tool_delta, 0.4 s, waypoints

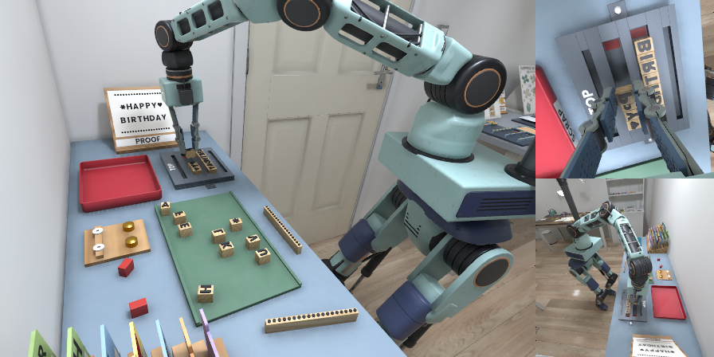R -192 354 800, 8 100 3, 88 -8 47, 23. Base. Camera 427, 4 48 87, 100 -9 0

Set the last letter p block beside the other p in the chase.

R497499508499501501490 B500500500
